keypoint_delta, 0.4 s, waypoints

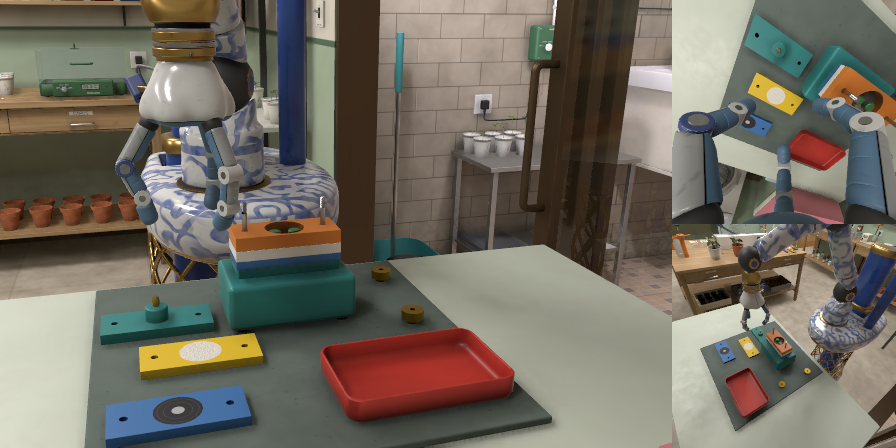R -144 199 674, 1 100 -1, 96 0 29, 73, tips 0 -44 147, 39 22 147, -38 22 147. Base. Camera 365, 0 30 95, 100 -1 0

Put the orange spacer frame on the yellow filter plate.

R547489568504499505495499502t500500500i500500500m500500500 B500500500
